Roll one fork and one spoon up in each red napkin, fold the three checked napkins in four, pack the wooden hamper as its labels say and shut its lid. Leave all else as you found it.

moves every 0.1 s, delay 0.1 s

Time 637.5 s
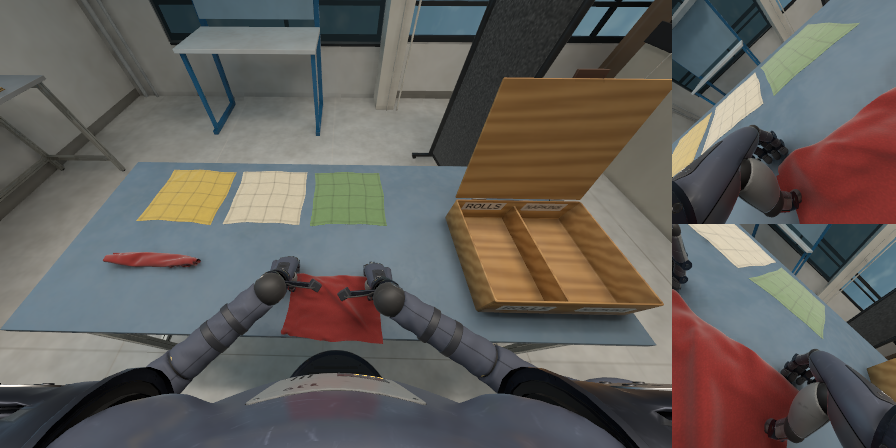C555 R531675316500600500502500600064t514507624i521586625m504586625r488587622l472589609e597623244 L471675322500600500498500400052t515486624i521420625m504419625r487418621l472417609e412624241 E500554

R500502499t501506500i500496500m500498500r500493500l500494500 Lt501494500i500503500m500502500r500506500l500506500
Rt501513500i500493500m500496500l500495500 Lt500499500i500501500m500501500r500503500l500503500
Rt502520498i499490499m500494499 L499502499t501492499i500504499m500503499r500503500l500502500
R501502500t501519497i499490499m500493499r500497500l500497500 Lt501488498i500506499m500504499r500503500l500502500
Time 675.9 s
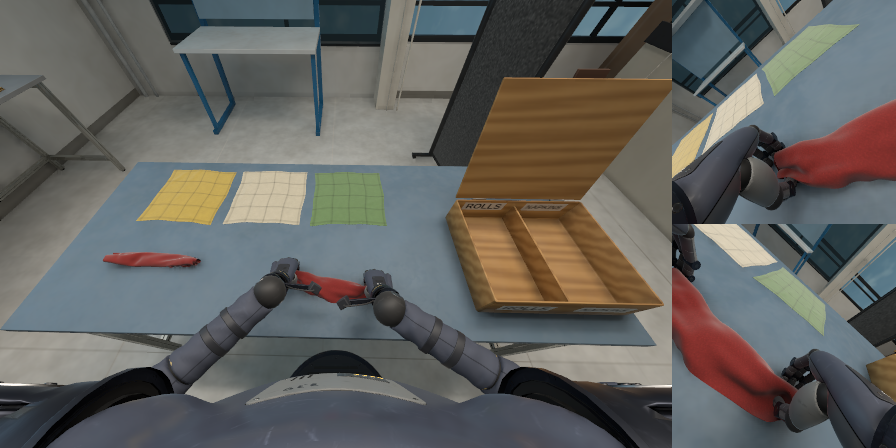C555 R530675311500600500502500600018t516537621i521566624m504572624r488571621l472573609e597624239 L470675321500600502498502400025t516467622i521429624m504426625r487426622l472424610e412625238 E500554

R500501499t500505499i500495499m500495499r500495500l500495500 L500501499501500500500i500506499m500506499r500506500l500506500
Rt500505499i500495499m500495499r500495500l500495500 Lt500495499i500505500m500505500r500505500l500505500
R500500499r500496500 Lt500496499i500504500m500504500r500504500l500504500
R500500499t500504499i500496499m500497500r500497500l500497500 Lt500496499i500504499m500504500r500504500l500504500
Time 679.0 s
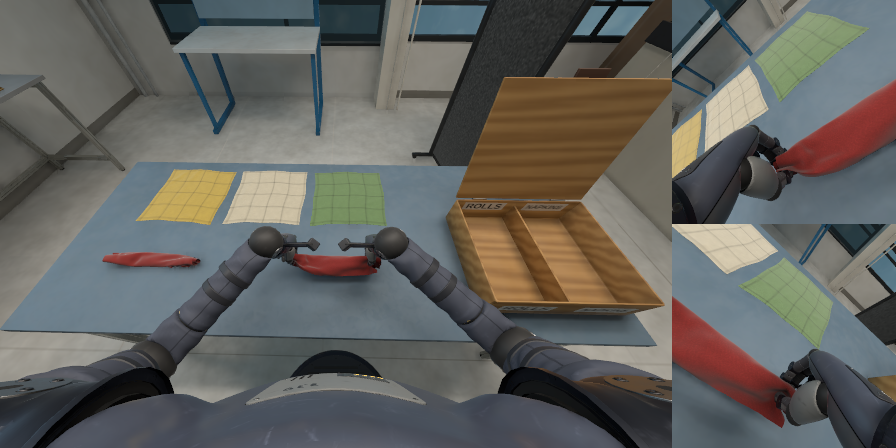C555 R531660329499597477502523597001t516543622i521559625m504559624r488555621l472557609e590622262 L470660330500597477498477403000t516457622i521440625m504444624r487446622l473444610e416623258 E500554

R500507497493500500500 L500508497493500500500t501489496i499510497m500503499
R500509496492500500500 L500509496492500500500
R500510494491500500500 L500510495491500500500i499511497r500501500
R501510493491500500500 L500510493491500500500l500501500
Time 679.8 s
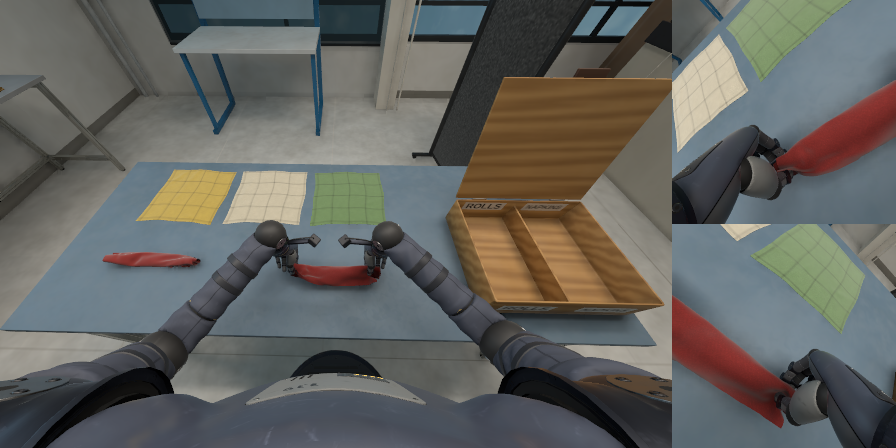C555 R531668323499589455502545589001t516543622i521559625m504559624r488555621l472557609e587623265 L470668324499589454498454411000t515457622i521441626m504445624r487447622l473445610e419624262 E500554

R500508484491500500500 L500508484491500500500i499511496
R500507484492500500500e501500498 L500506484492500500500
R500505485493500500500 L500504485493500500500
R501503486494500500500 L500503486494500500500
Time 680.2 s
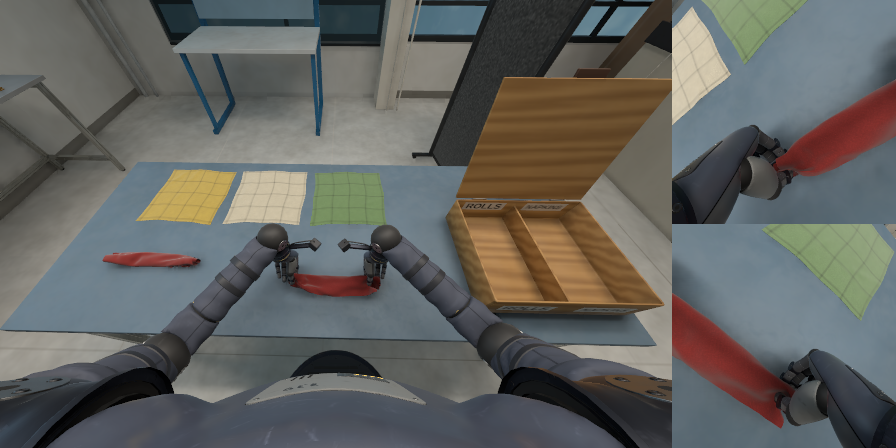C555 R531671316499582443502557582001t516543622i521559625m504559624r488554621l472557609e586623264 L470671317499582443498443418000t515457622i521441626m504446624r487448622l472446610e421624261 E500554

R500501490496500500500 L500502490496500501500
R500500495 L500501495t502487495
hold
hold
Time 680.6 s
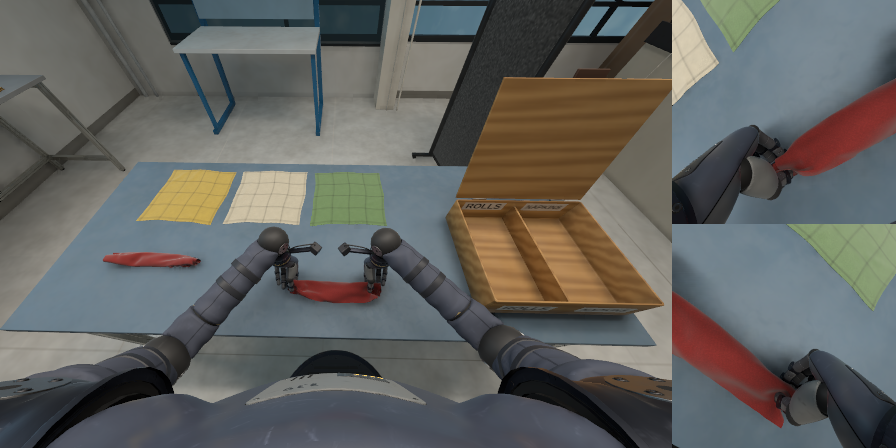C555 R531672312499579439501561579001t516542622i521559625m504559624r488554621l472557609e586624263 L470672313499579439499439421000t515457622i521441626m504446624r487448622l472446610e421625260 E500554

hold
hold
R500496502503500500500 L500496502503500500500
R500493504507500500500 L500493504507500499500
R500491505510500500500 L500491504510500499500
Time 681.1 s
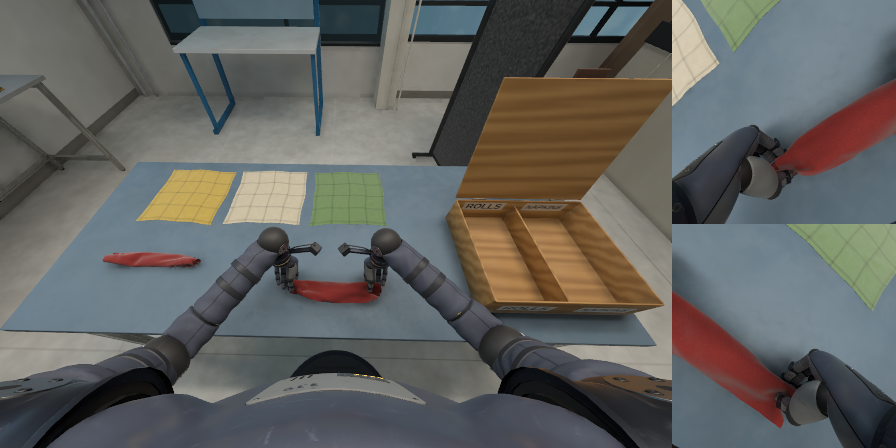C555 R531671312499580440502560580001t516542622i521559625m504559624r488554621l472557609e586624262 L470671313499580440499440420000t515457623i521441626m504446624r487448622l472446610e420625260 E500554

R500490505511500500500 L500490505511500500500
R500489505512500500500 L500489506512500500500
R500489506513500500500 L500489506512500500500
R500490507513500500500 L500490507514500500500
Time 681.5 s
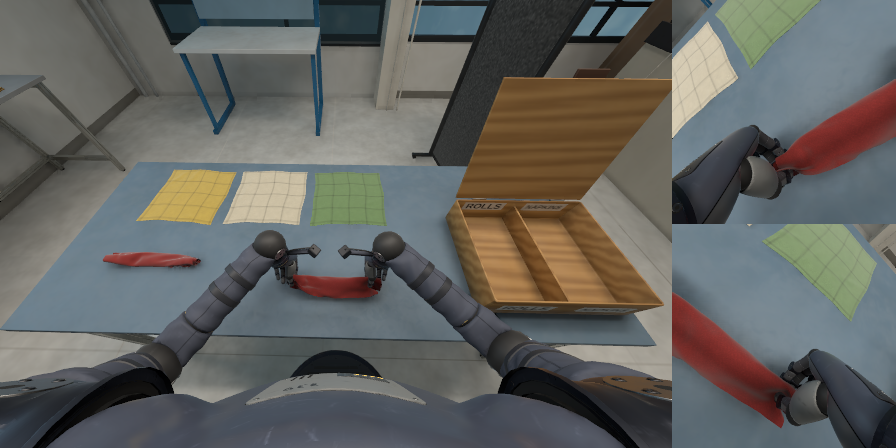C555 R531668314499587451502549587001t516543622i521559625m504559624r488554621l472557609e589623260 L470668316499587451498451413000t515457623i521441626m504446624r487448622l472446610e418625257 E500554

R500491507514500500500 L500491507515500500500i499512496
R501493507515500500500 L499493507515500500500
R500494507516500500500 L500494507516500500500
R500495508517500500500 L500494508516500500500m501503499r500501500
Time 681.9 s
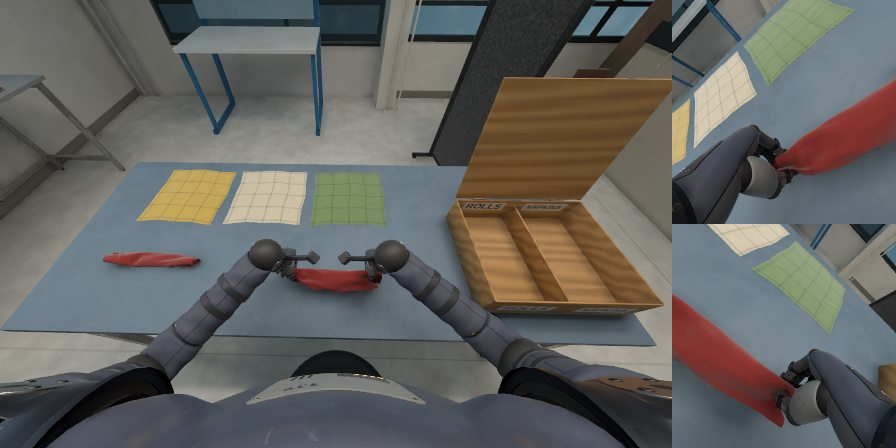C555 R531664319500596473502527596001t516543621i521559625m504559624r488554621l472557609e593623256 L470664320499596473498473404000t515456622i521440626m504446624r487448622l472446610e414624252 E500554

R500495508517500500500 L500494508517500500500
R500495508517500500500 L500496508517500500500
R500496508517500500500 L500497508517500499500l500501500
R501497508518500500500e506499487 L500497508518500499500
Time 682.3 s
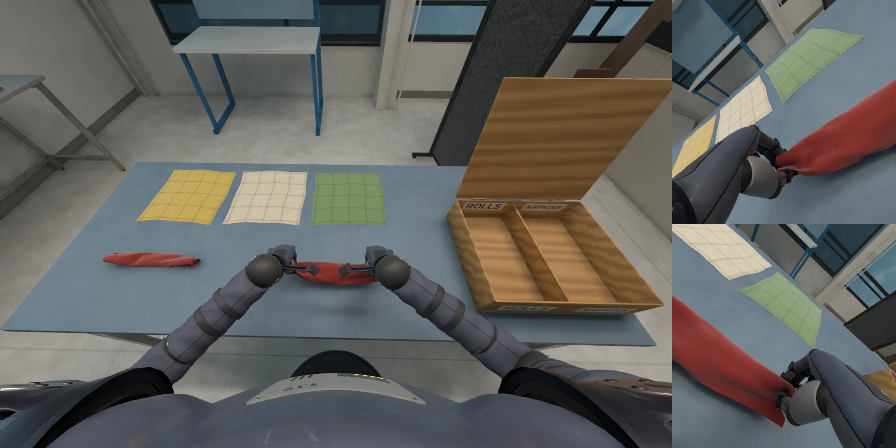C555 R531662323500600498502502600001t516543621i521559625m504559624r488554621l472557609e595623251 L470662325500600498498498400000t516456622i521440626m504445624r487449622l472446610e412624245 E500554

R501498508518501500500e505499487 L500497508518500500500
R500499508517501500500 L500498508518500500500
R500499508517500500500 L500499508517500500500
R500500507517500500500 L500501507517500500500e503501483
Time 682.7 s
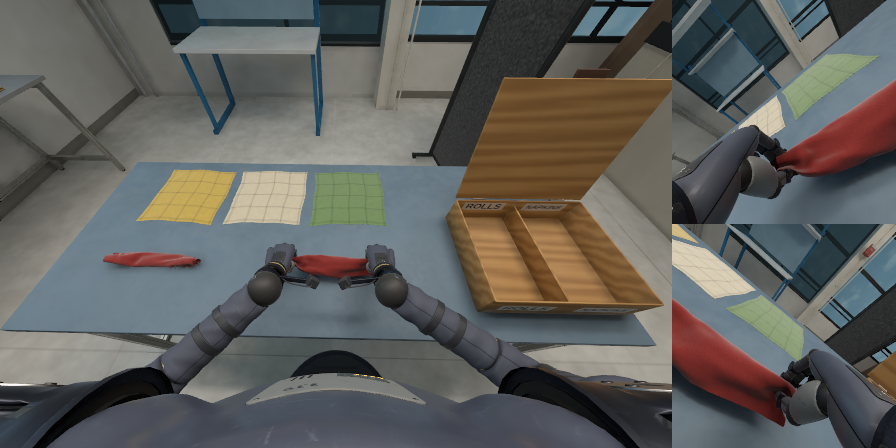C555 R531661328501597523502477597001t516543621i521559625m504559624r488554621l472557609e597623245 L470661329500597524498524403000t516456622i521440626m504445625r487449622l472447610e411624238 E500554

R501501507517500500500 L500501507517500500500
R500502507516500500500i499491497 L500502507516500500500
R500502506515500500500 L500502507515500499500
R500502506514500500500 L500502506514500499500
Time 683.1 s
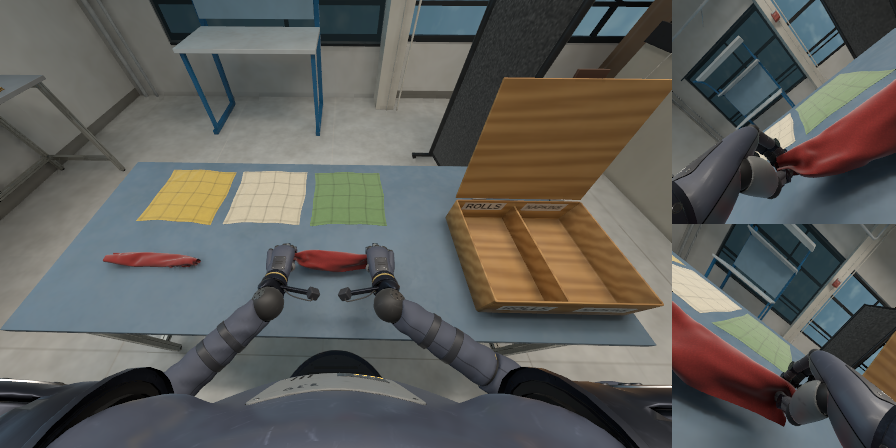C555 R531661332501589546502454589001t516543621i521559625m504559624r488554621l472557609e596624239 L470661333501589546498546411000t516456622i521440626m504445625r487449622l472447610e413625231 E500554

R500503506514500500500 L499502505514500500500
R501503505513500500500e496502498 L499503505513500500500
R501503505511500500500e497502501 L500503505511500500500e511503495
R501503505510500500500e496502502 L500503505510499500500e507502499
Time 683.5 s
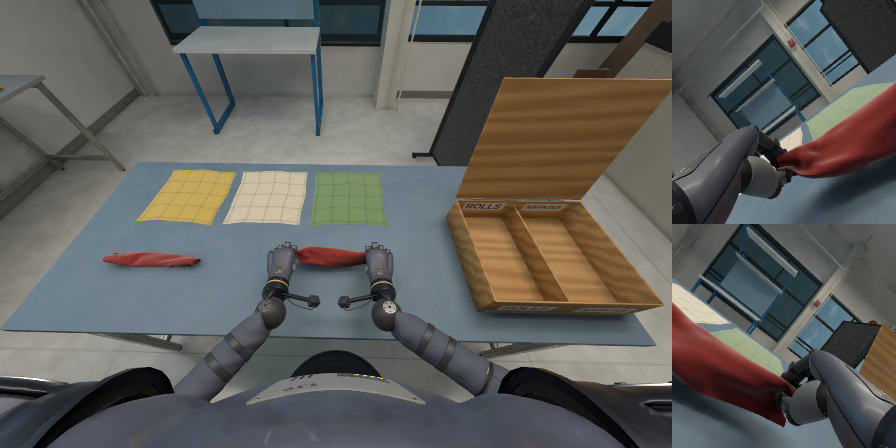C555 R531662335501578563502437578001t516543621i520559625m504559624r488554621l472557609e594625237 L470662336502578563498563422000t516455622i521440626m504445625r487449622l472447610e419626224 E500554

R500503504509500500500 L500502504509500500500e505502501
L500501502506500500500
hold
hold
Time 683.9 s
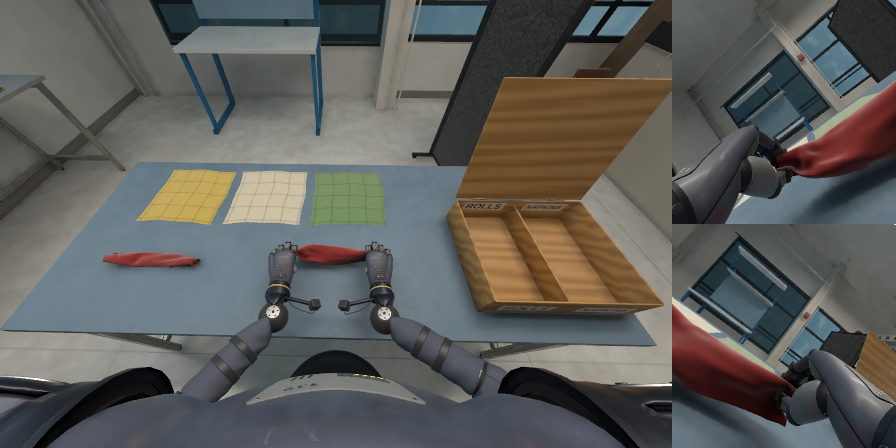C555 R532662337501570572501428570001t516543621i520559625m504559624r488554621l472557609e593626237 L470662338502570571498571430000t516455622i521440626m504445625r487449622l472447610e422627224 E500554

hold
R500500500
R500502498 L500501499
R500507494 L500506494
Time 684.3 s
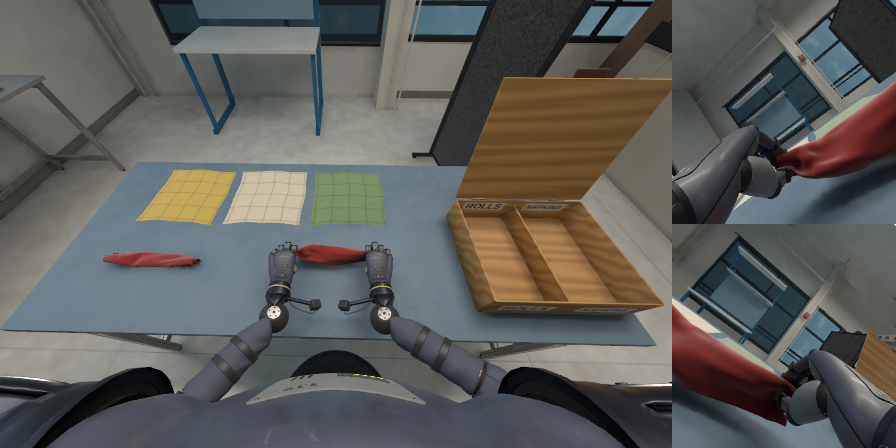C555 R532662337501570572502428570001t516543621i520559625m504559624r488554621l472557609e593626237 L470662338501569572499572431000t516455622i521440626m504445625r487449622l472447610e422627224 E500554

R500511488 L499512488
R500513483499500500500 L499514483498500500500
R500513480497500500500 L500513480497500500500
R500511479496500500500 L500511478496500500500
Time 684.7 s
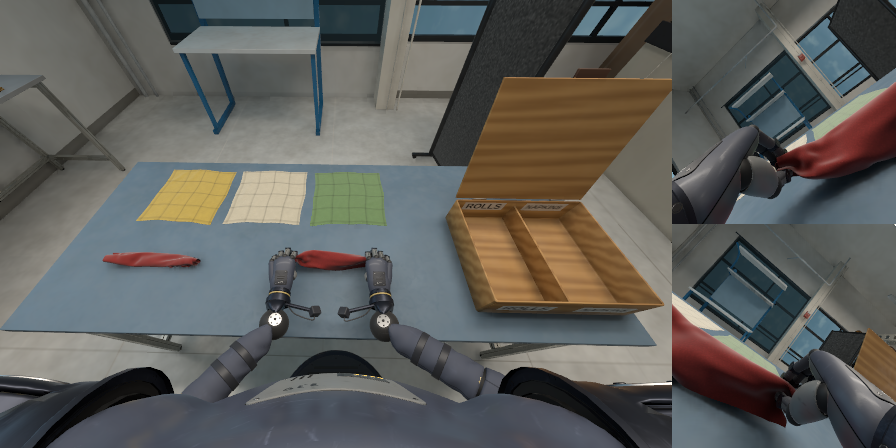C555 R531666332501570571501429570001t516543621i520559625m504559624r488554621l472557609e593626234 L470667334501570571499571430000t516455622i521440626m504445625r487449622l472447610e421627222 E500554

R500508480494500500500 L500508480494500500500
R500506484491500500500 L499505484491500500500
R500504488489500500500 L499504488489500500500
R500503491488500500500 L500503491488500500500
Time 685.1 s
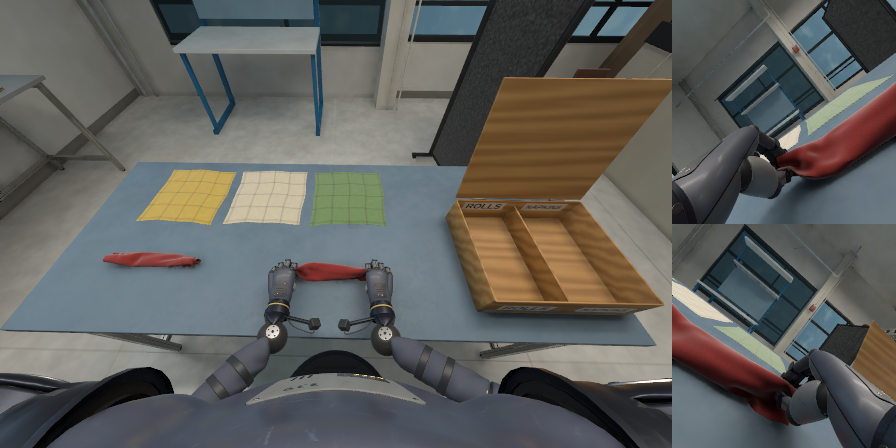C555 R531671324501576565502435576001t516543621i520559625m504559624r488554621l472557609e594625230 L470671326501576565499565424000t516455622i521440626m504445625r487449622l472447610e420625216 E500554

R500502493488500500500 L500502493488500501500
R500501494487500500500 L500501494487500501500
R500501495487500500500t501509497 L500501495487500500500
R500500497487500500500 L500501496486500500500
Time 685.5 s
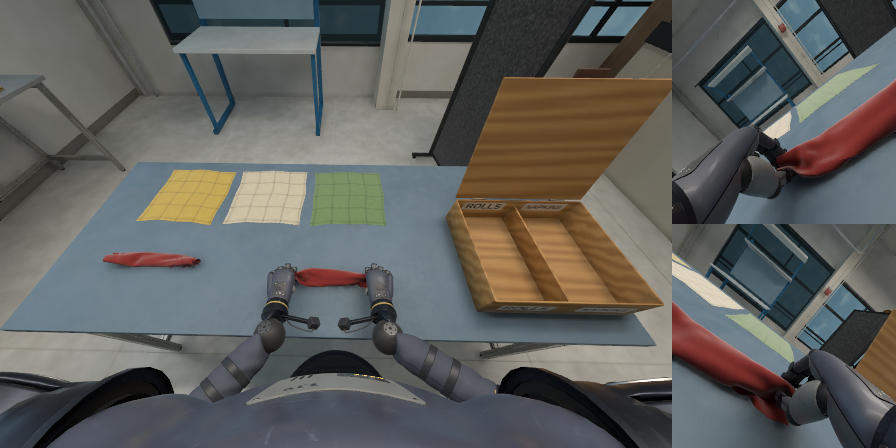C555 R531672320501587550502450587001t516543621i520559625m504559624r488554621l472557609e595624228 L469672322500587550499550413000t516455622i521440626m504445625r487449622l472447610e419624215 E500554

R500500497486500500500m501496499e504499512 L500501497486500500500
R500500498486500500500 L501501498486500500500
R500501498487500500500t501510496i500490497 L501500498486500500500
R500500499487500500500l500499500 L500500498487500500500
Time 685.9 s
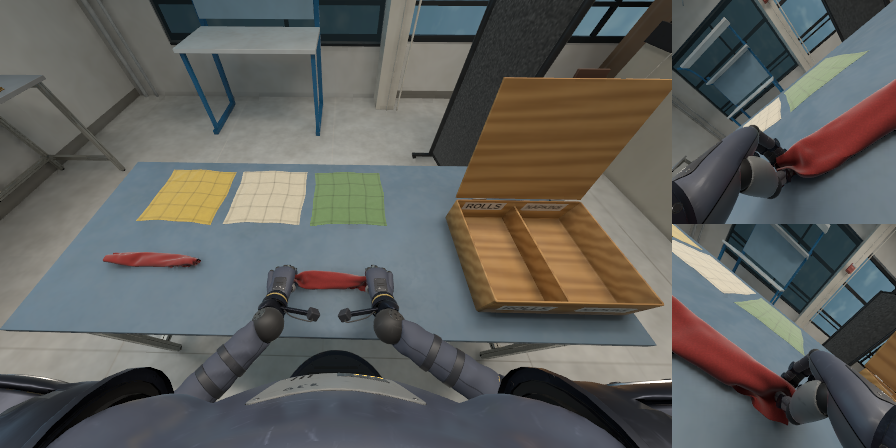C555 R531673318500595531502469595001t516543622i520559625m504559625r488554621l472557609e596624232 L470673319500595531499531405000t516456622i521440626m504446625r487449622l472447610e415624221 E500554

R500500499487500500500m500496498 L500500499487501500500e492500520
R500500500487500500500r500499500 L500500500487501500500
R500500500487500500500 L500500500487500500500
R500499500488500500500 L500500500488500500500
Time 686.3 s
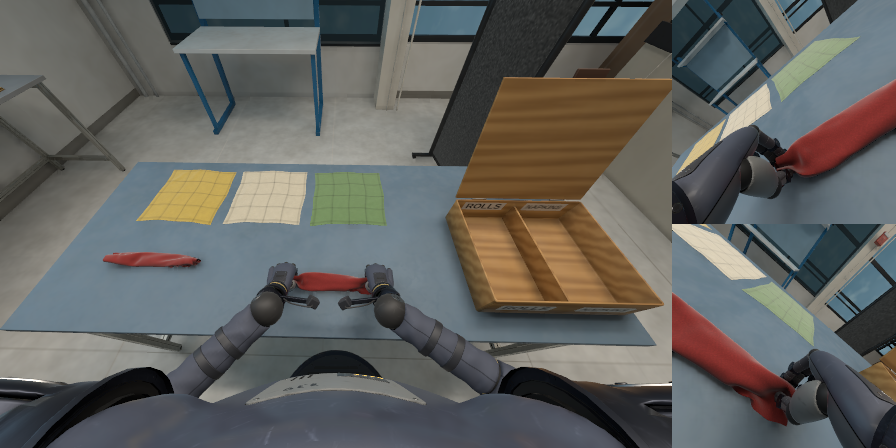C555 R531673317500599515502485599001t516543622i521559625m504558625r488554621l472556609e596624238 L470673318500599515498515401000t516456622i521440626m504446624r487449622l472447610e413624230 E500554

R500499500488500500500 L500499500488500500500
R500500500489500500500 L500499501489500500500
R500500501490500500500 L500500501490500500500
R500500502491500500500 L499501501490500500500
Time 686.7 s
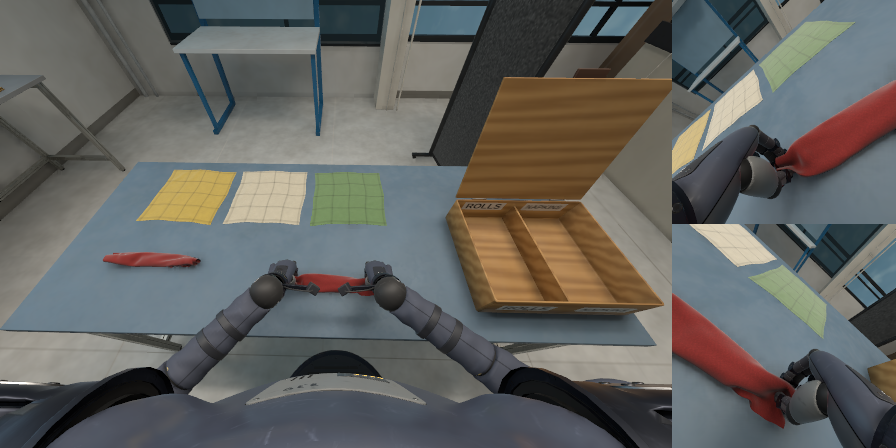C555 R531673316500600495502505600001t516543622i521559625m504558625r488554621l472556609e595624243 L470673318500600495498495400000t516456622i521440626m504446624r487449622l472447610e413625236 E500554

R500500501491500500500 L500500501491500500500
R500500501492500500500 L500500501493500500500
R500500501494500500500 L500500500494500500500
hold
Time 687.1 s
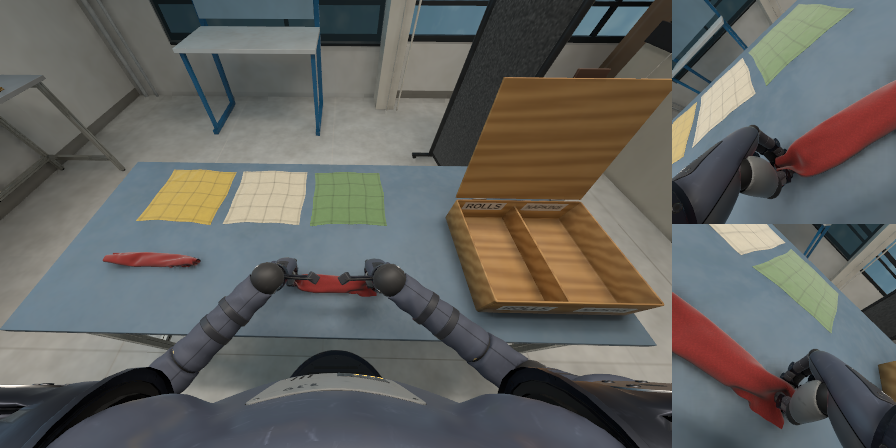C555 R531673316500598482502518598001t516543622i521559625m504558625r488554621l472556609e593625248 L470673317500598482498482402000t516456622i521440626m504446624r487449622l472447610e415626242 E500554

hold
Rm500496499
L500500500
Ll500499500
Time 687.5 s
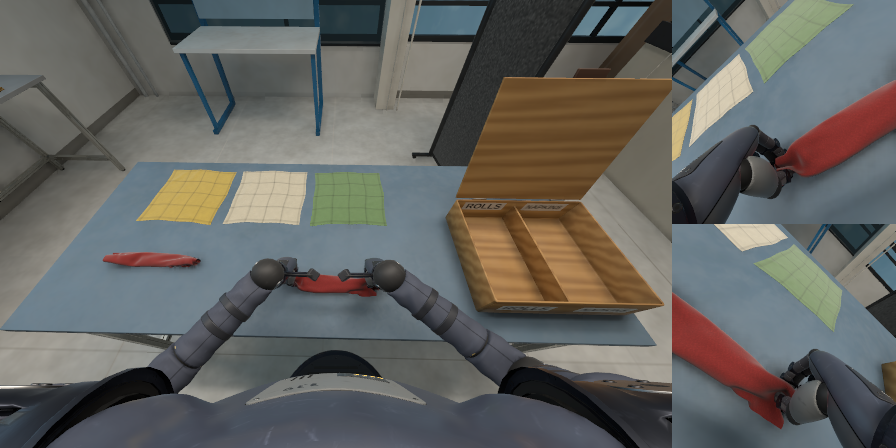C555 R531673316500598480502520598001t516543622i521559625m504558625r488554621l472556609e593625249 L470673317500598479498479402000t516456622i521440626m504446624r487449622l472447610e415626243 E500554

R500501500t500504499i500494498m500499499r500503500l500503500 L500501500t501496498i500508497m500499499r500496500l500496500
Rt499493502i500502500m500504500r500509500l500507500 Lt500506501i500501499m500495501r500492500l500494500
R500499499t499481502i500512500m500512500r500514500l500515500 L500499500t499520502i500489499m500485501r500484500l500483500
R500496499t499487502i500506501m500505501r500508500l500508500e503498503 L500496500t500512502i499496500m500493501r500492500l500494500
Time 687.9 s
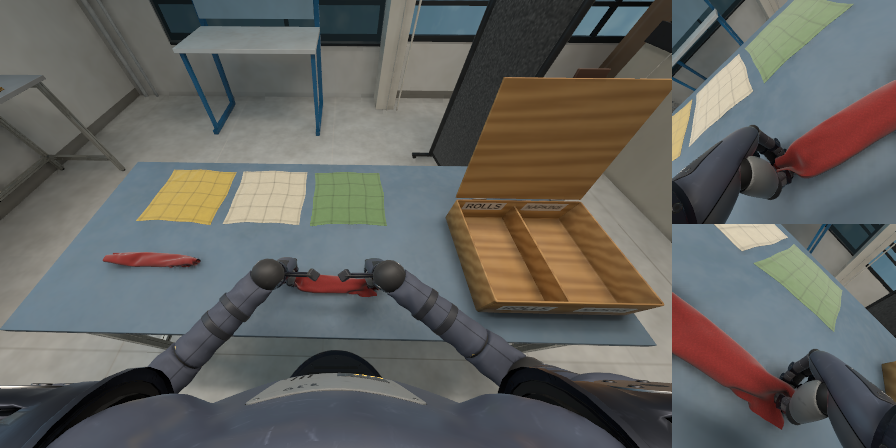C555 R531673316500598480502520598003t516541623i521559625m504559625r488557621l472559609e593625249 L470673317500598479498479402001t515458623i521441626m504444624r487445622l472444609e415626243 E500554

R500492500t499485500i500511500m500510500r500511500l500510500 L500492500t500515501i500490500m500489500r501490499l500489500
R500488501t500495500i500503500m500503500r500504500l500504500 L500488500t500505500i500497500m500497500r500495500l500495499
R500483501502500500500t500489500i500510500m500511500r500511500l500511500 L500483501503500500500t500511500i500489500m500489500r500489500l501489500
R500479502505500500500t500497500i500503500m500503500r500504500l500504500 L500480502505500500500t500503500i500497500m500497500r500496500l500495500
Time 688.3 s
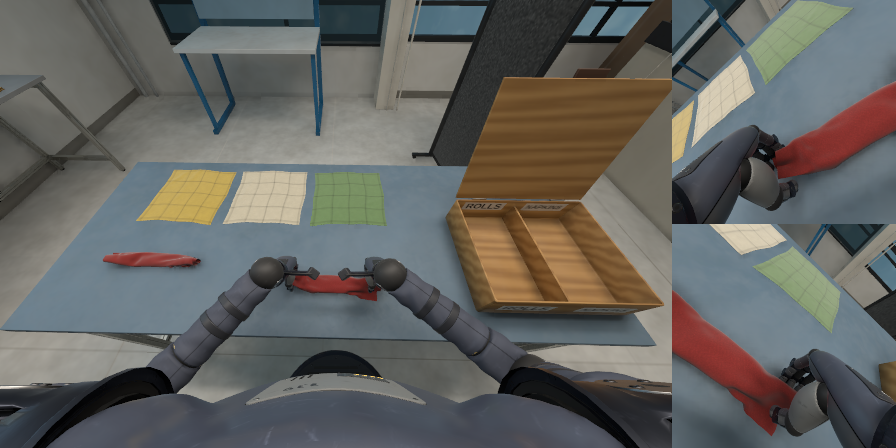C555 R531670316499598480502520598032t515523624i521570625m504570625r488571621l472572609e593624250 L470670317500598480498480402029t515475624i521431625m504431625r488432621l472430610e415626243 E500554

R500477504507500500500t500492500i500508500m500508500r500508500l500508500 L500478504506500500500t500509500i500491500m500491500r500490500l500491500
R501480507507500500500t500495500 L500480506507500500500r500493500l500493500
R502485511506500500500 L501485510506500500500i500495500e498498506
R504490515504500500500 L502490514504500500500
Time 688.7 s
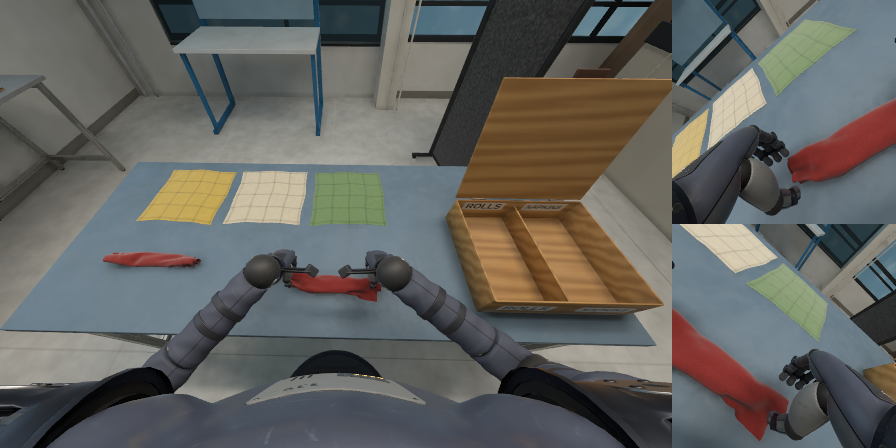C555 R531661318500599488502512599048t515515624i521578626m504579625r488579621l472581610e595623250 L470661320500599488498488401047t515484624i521422626m504422625r487421622l472420610e414625243 E500554

R507493520503500500500 L504492520503500500500
R511495523503500500500 L506494523503500500500
R514495526503500500500 L508495527504500500500
R516496528503500500500 L509496529504500500500
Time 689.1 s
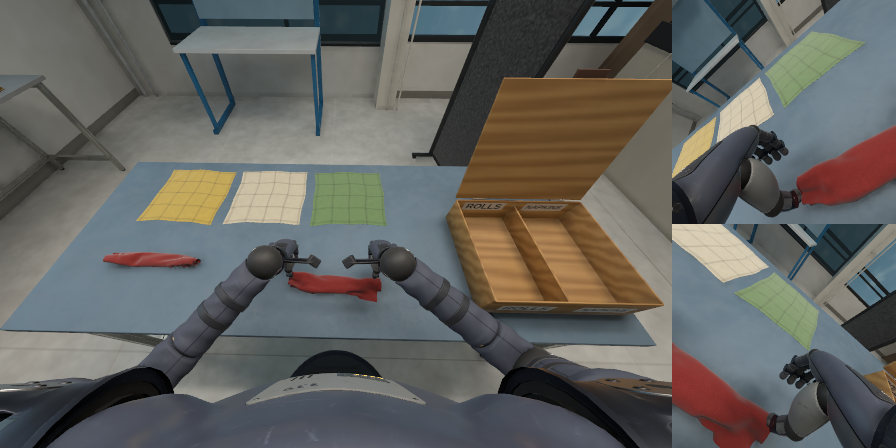C555 R534658326500600494502506600051t515514624i521580626m504580625r488580621l472582610e596622254 L471658327500600494498494400051t515486624i521420625m504420625r487420622l472418610e416625249 E500554

R517497529503500500500 L510497530503500500500
R517498529503500500500e508492513 L509498529503500500500
R516499527503500500500 L509498527
R513499522 L507499522502500500500
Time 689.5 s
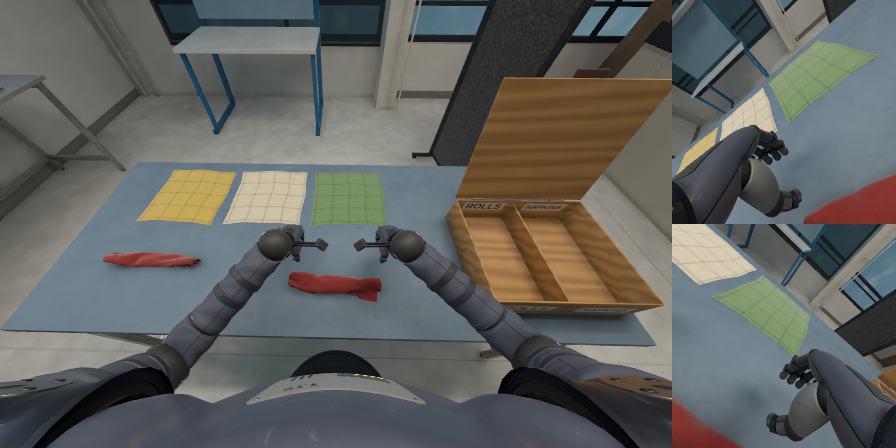C555 R541657339500600498502502600051t515514624i521580626m504580625r488580621l472582610e599619259 L475657340500600498498498400051t515486624i521420625m504420625r487420622l472418610e422626258 E500554

R507499511 L504499512
R502499502501500500500
R499500499
hold
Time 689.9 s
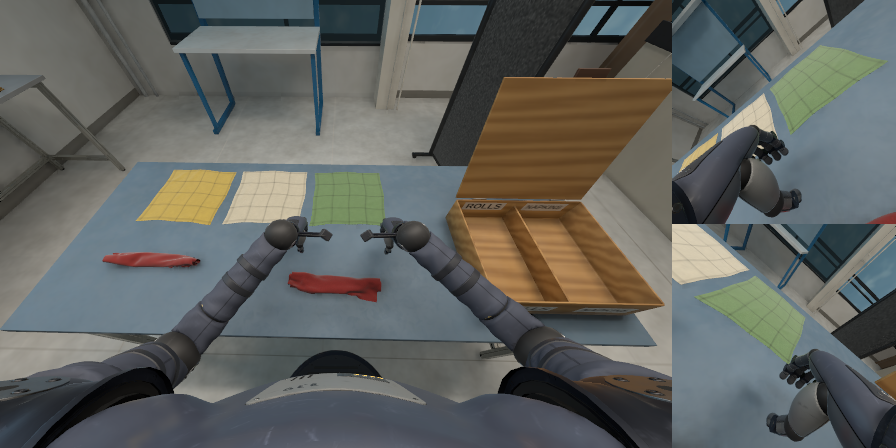C555 R545656344500600499502501600051t515514624i521580626m504580625r488580621l472582610e600618261 L477656346500600500498500400051t515486624i521420625m504420625r487420622l472418610e425625262 E500554

hold
hold
B506500500
B519500500
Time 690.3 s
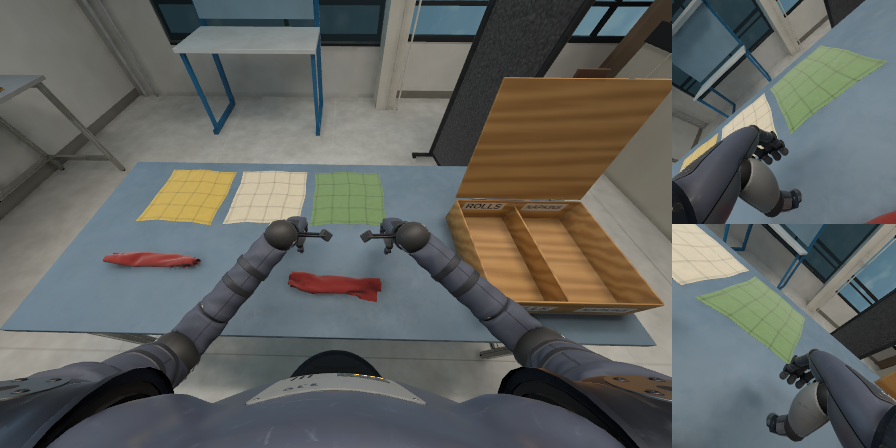C555 R545656345500600500502500600051t515514624i521580626m504580625r488580621l472582610e600618261 L477656346500600500498500400051t515486624i521420625m504420625r487420622l472418610e425625262 E500554

B535500500
B546500500
B551500500
B547500501
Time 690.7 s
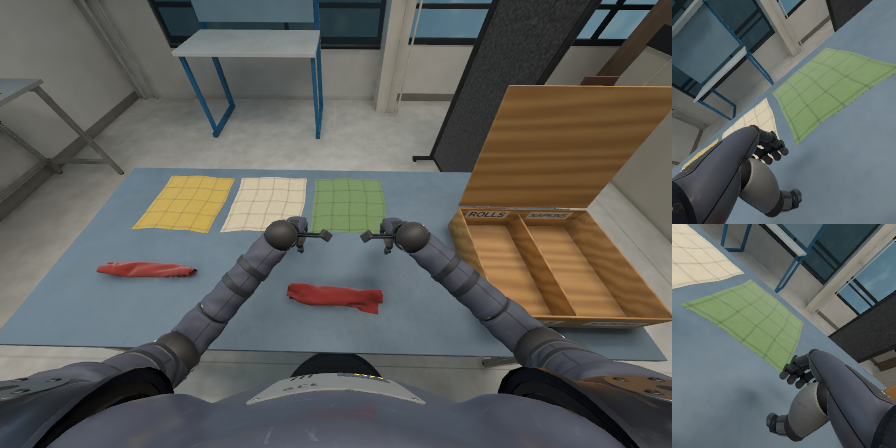C554 R545656345500600501502499600051t515514624i521580626m504580625r488580621l472582610e600618262 L477656347500600501498501400051t515486624i521420625m504420625r487420622l472418610e425626263 E500554

B536500501
B519500500
hold
hold
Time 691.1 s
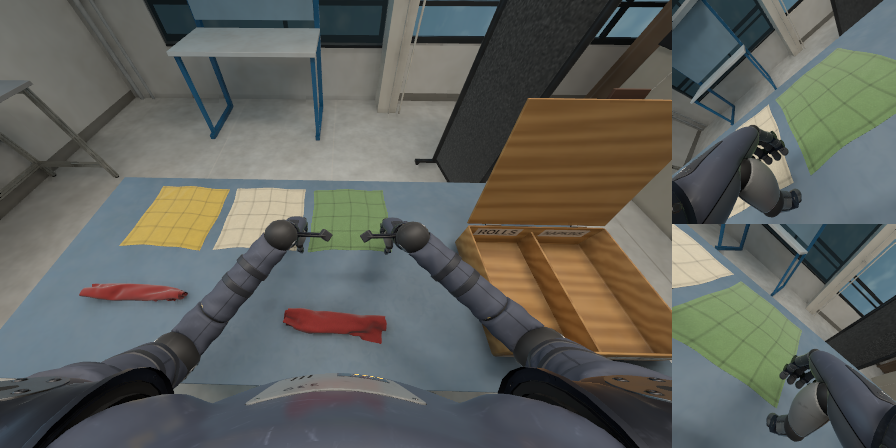C555 R545657344500600500502500600051t515514624i521580626m504580625r488580621l472582610e600618259 L477657345500600499498499400051t515486624i521420625m504420625r487420622l472418610e425625260 E500554

hold
hold
hold
L500501501
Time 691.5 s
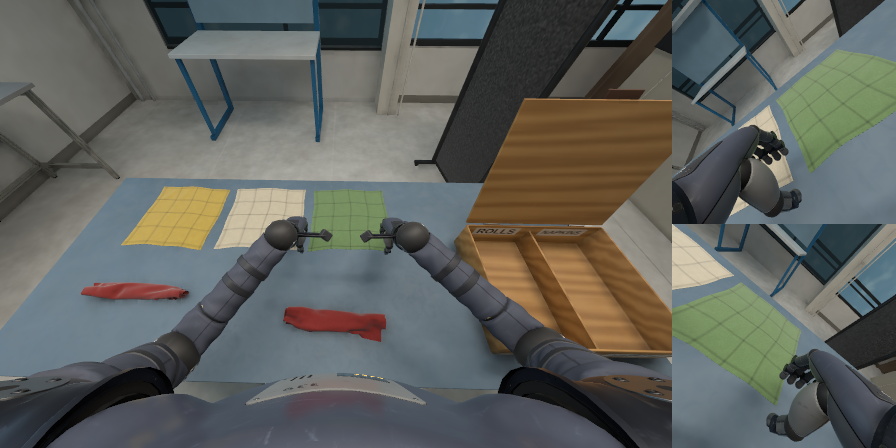C555 R545656345500600500502500600051t515514624i521580626m504580625r488580621l472582610e600618261 L477656346500600500498500400051t515486624i521420625m504420625r487420622l472418610e425626262 E500554

hold
hold
hold
R500500503 L501500503
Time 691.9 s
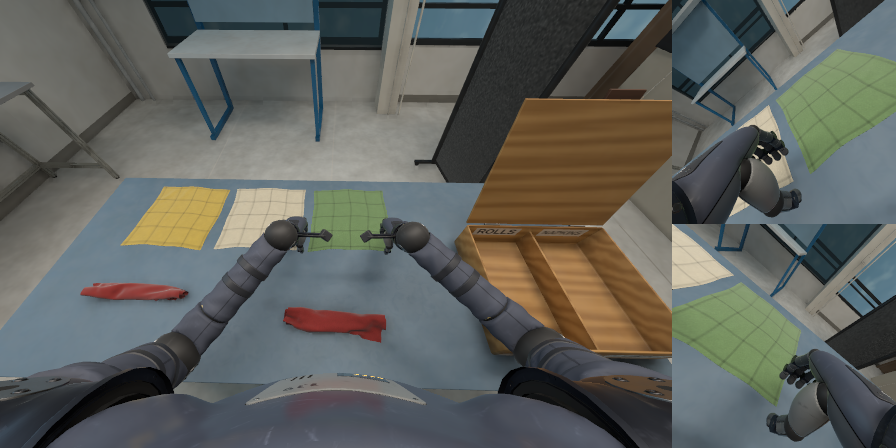C555 R545656345500600500502500600051t515514624i521580626m504580625r488580621l472582610e600618261 L477656346500600500498500400051t515486624i521420625m504420625r487420622l472418610e425626262 E500554

R501500513 L504500512
R502500524 L507501523
R502501532 L509501532
R503503536m500499500 L510502536
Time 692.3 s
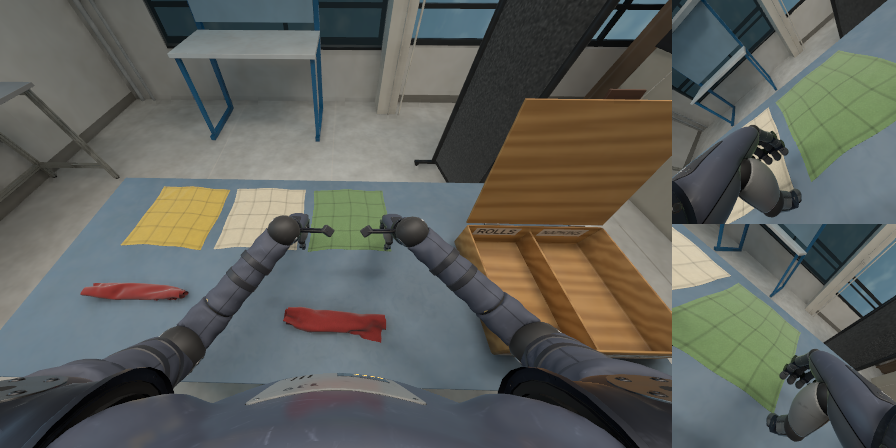C555 R545656350500600500502500600051t515514624i521580626m504580625r488580621l472582610e598618265 L479656351500600500498500400051t515486624i521420625m504420625r487420622l472418610e428625266 E500554

R503504538 L511503537501500500500e514489529
R503504538501500500500 L512504537e509485533
R502505536 L511506536e511484531
R502507535t500501500i500499500r500499500 L509507534t500499500i500501500r500501500l500501500
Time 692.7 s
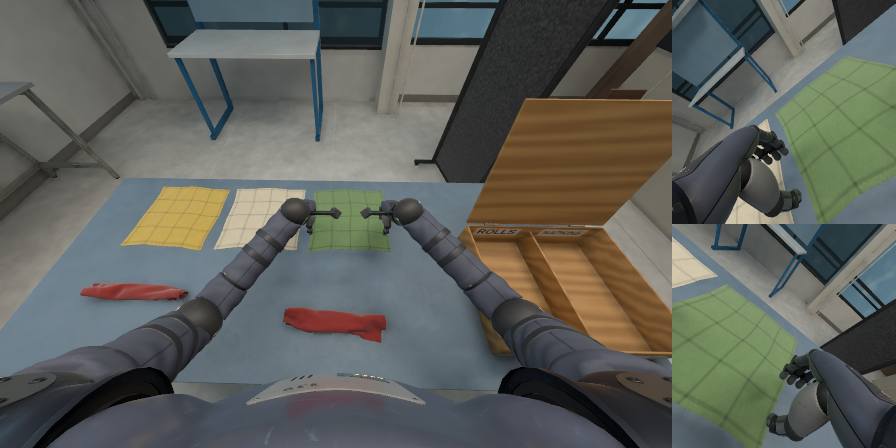C555 R547658366500600500502500600051t515514624i521580626m504579625r488580621l472582610e593615275 L484658367500600500498500400051t515486624i521420625m504420625r487420622l472418610e434620279 E500554

R502509532 L509509531
R502511528501500500500 L509511528
R502512523 L507512523502500500500
R502512519 L506512518
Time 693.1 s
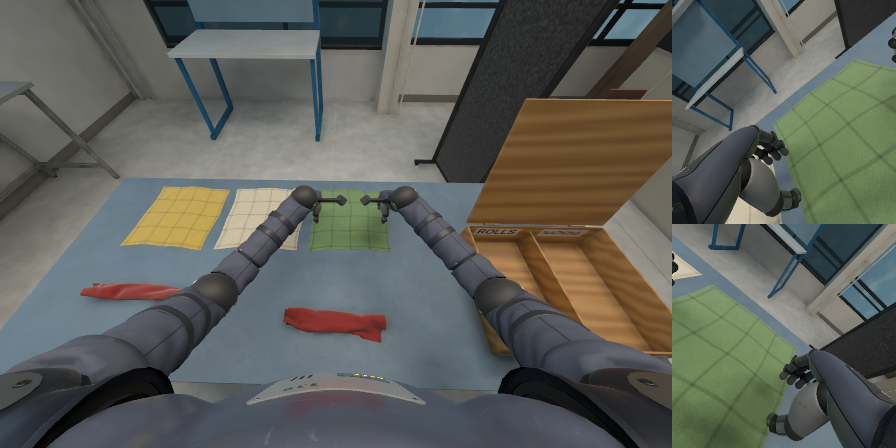C555 R548662379500600500502500600050t515514624i521579626m504579625r488579621l472582610e586612284 L488662380500600500498500400049t515485624i521421626m504420625r487420622l472419610e442614289 E500554

R501513513 L504513513
R501514509501500500500 L503513509
R500514505 L502514505
R500513502 L500514502
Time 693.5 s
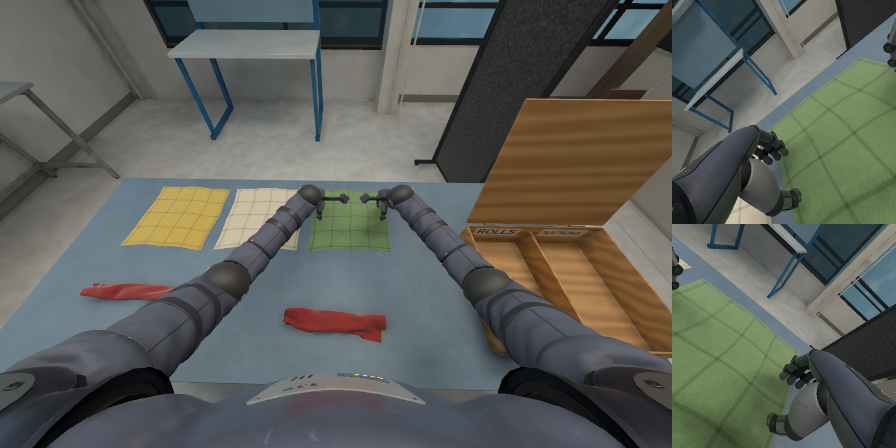C555 R548668386500600501502499600050t515514624i521579626m504579625r488579621l472582610e581611288 L490668387500600501498501400049t515485624i521421626m504420625r487420622l472419610e448611293 E500554

R500515500501501500500 L500516500
R500516500 L500517500
R500511500 L500511500
hold
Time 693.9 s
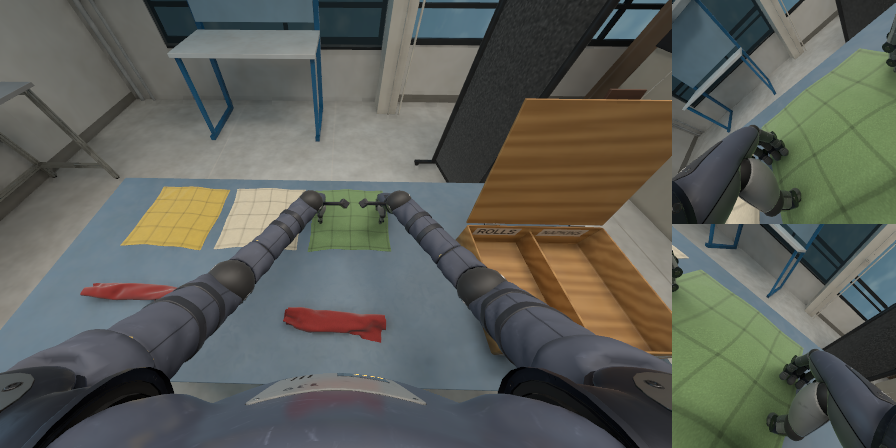C555 R548674387500600502502498600050t515514624i521579626m504579625r488579621l472582610e578612288 L491674388500600502498502400049t515485624i521421626m504420625r487420622l472419610e450611294 E500554

hold
hold
Rt501503500i500498500m500497500r500498500l500497500 Lt500498500i500502500m500503500r500502500l500502500
Rt501505500m500499500r500494500l500493500 Lt501496500m500501500r500506500l500506500
Rt501509499i500495499m500498499 Lt501491499i500505499m500502499
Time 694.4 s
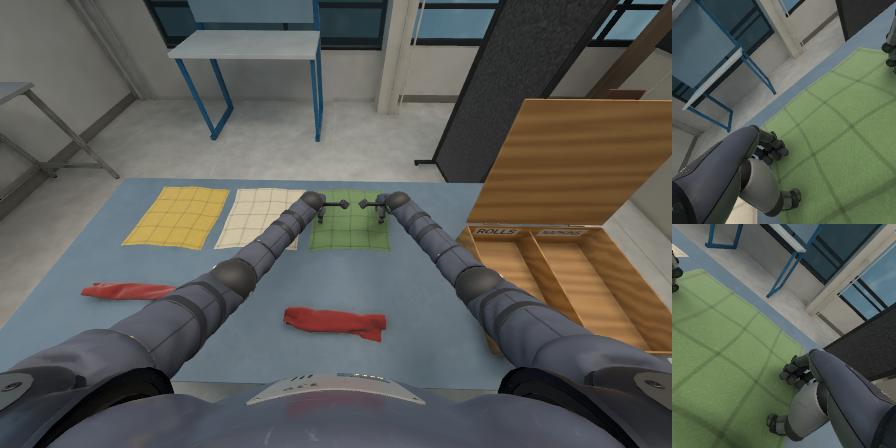C555 R548675387500600502502498600049t515514624i521578626m504578625r488579621l472581610e578611289 L491675388500600502498502400049t515485624i521422626m504421625r487421622l472419610e451611294 E500554

Rr500495500l501496500 Lr500504500l500504500
R501503500501500499500t501509499i500495499m500497499r500497500l501497500 L499503500501500500500t501491499i500505500m500503500r500503500l500503500
Rt500504500i500498500m500498500r500497500 Lt500496500i500502500r500503500
Rt500505500i500497500m500497500l500498500 Lt500495500i500503500m500503500r500503500l500503500
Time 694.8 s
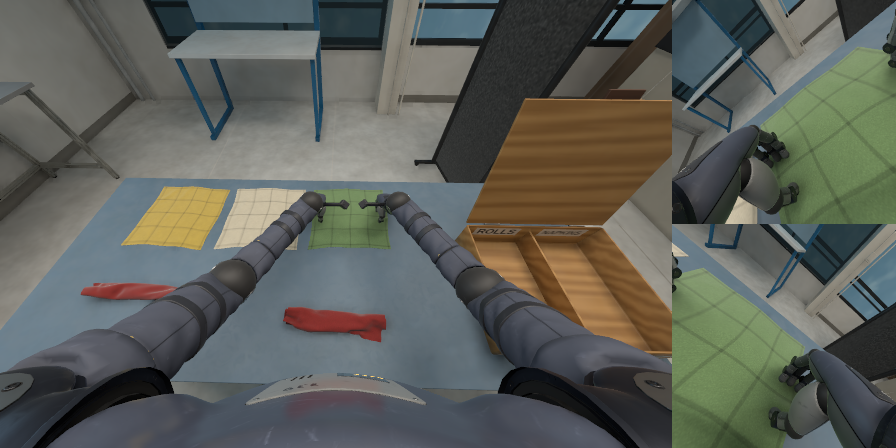C555 R548675387500600502502498600037t515522623i521573625m504576624r488572622l473574610e578612289 L491675388500600502498502400037t515477623i521427625m504423625r487427622l472425610e450611294 E500554

Rt500502500r500498500l500498500 Lt500497500m500503500r500503500l500503500
Rt500505499i500497500m500497500r500497500l500497500 Lt500495500i500504500m500503500r500503500l500503500
R500503500501500500500t500502500l500497500 L500502500501499500500t500497500m500503500r500503500l500503500
Rt500504500i500497500m500497500r500498500 Lt500495499i500504500m500503500r500503500l500503500
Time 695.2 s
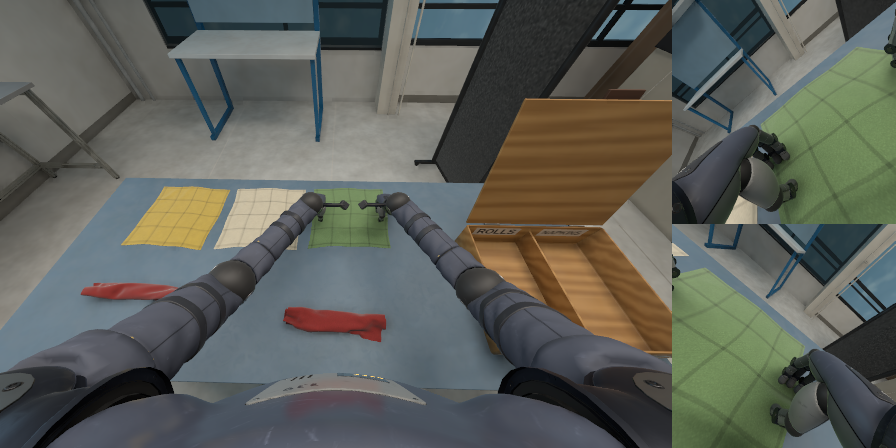C555 R548675387500600503502497600030t516526623i521570625m504573624r488569621l473571610e578612289 L491675388500600503498503400029t515473623i521430625m504427625r487431622l472429610e450611294 E500554

R501502500t500501500i500498500r500498500l500498500 L499502500501500500500t500498500i500502500m500503500r500503500l500503500
R501502500501500500500t501504500i500497500m500497500r500498500l500498500 Lt501496500i500503500m500503500r500503500l500503500
Rt500504499r500498500l500498500 Lt500496499i500503499m500503499
Rt500504499i500497499m500498500r500498500l500498500 Lt500495499i500503499m500503500r500502500l500502499
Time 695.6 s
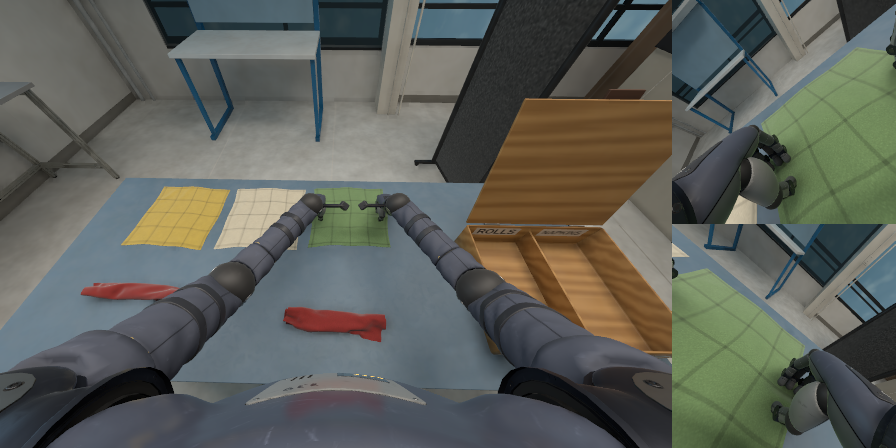C555 R548675387500600504502496600025t515529623i521567625m504570624r488567621l473569610e578612288 L491675388500600504498504400022t515469623i521434625m504431625r487434622l472432610e450612293 E500554

Rt500504499i500497499m500498500r500497500l500497500 Lt500496499i500503500m500503500r500502500l501502499
Rt500501500i500499500 Lt500499500i500501500m500501500r500502500
Rt500501500i500499500m500498500 Lt500498500i500502500m500502500r500502500l500502500
Rt500501500i500499500 Lt500498500i500502500r500502500
